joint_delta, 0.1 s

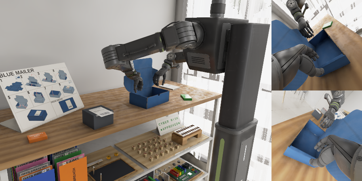R joints 60 44 -77 84 105 -55 -61, 515 -136 107, 0 6 -100, 6 100 6, 34, tips 12 16 104, 17 63 106, 3 63 105, -10 63 102, -23 65 92. L joints 65 45 -89 98 88 -38 -30, 490 87 106, 2 -6 -100, -28 96 -6, 35, tips 12 -16 105, 17 -63 105, 3 -63 106, -10 -64 102, -24 -65 91. Torso joints 798. Base. Camera -535 965 487, 74 -62 -27, -64 -77 2

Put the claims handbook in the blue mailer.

R500500500501500500500499t500500500i500499500m500500500r500500500l500500500 L499500499501494503509499t500500500i500500500m500500500r500500500l500500500 B500500500
